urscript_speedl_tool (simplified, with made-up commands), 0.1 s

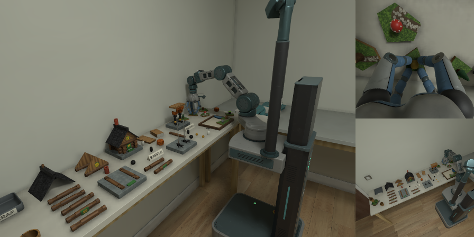R 107 530 1633, 0 100 0, -97 0 -24, 27, tips 0 -23 157, 23 0 158, 0 23 157, -23 0 157. Base. Camera 562, -1 34 94, 100 4 0

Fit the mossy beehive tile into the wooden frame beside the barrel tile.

speedl(in_tool([0.000, 0.000, 0.000, 0.00, 0.00, 0.00]), a=5)
rq_move(225)
set_thumb([0.000, 0.019, 0.000])
set_index([-0.018, 0.000, 0.000])
set_middle([0.000, -0.021, 0.000])
set_ring([0.021, 0.000, 0.000])
set_base([0.000, 0.000, 0.00])
